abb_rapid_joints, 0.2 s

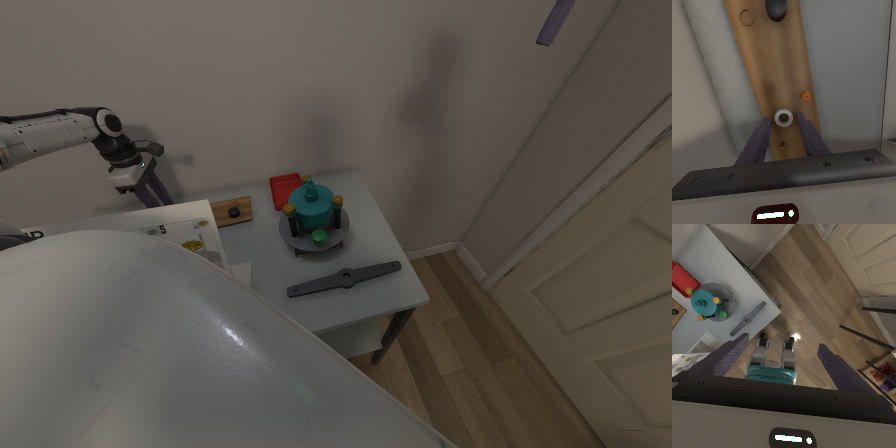R joints 147 -3 -123 45 152 -110 42, 439 -31 1335, 0 0 -100, 0 -100 0, 128. L joints 83 101 -99 66 98 -76 -78, 237 735 893, 0 -1 -100, -67 -74 0, 48. Torso joints 396. Base. Head 35 48. Camera 134 45 1363, 55 38 -74, 57 -82 0
T_ROB_R: MoveAbsJ [146.8,-3.0,-123.5,45.0,152.5,-110.4,42.0], vmax, fine, tool0;
T_ROB_R: g_MoveTo 128.0;
T_ROB_L: MoveAbsJ [82.7,100.8,-98.9,66.0,98.3,-76.0,-78.3], vmax, fine, tool0;
T_ROB_L: g_MoveTo 47.9;
Set_torso [395.6];
Set_base [0.0,0.0,0.0];
Set_head [34.9,48.0];

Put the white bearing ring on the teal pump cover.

T_ROB_R: MoveAbsJ [146.8,-3.0,-123.5,45.1,152.5,-110.4,42.0], vmax, fine, tool0;
T_ROB_L: MoveAbsJ [82.6,100.5,-99.3,65.0,98.8,-75.6,-78.1], vmax, fine, tool0;
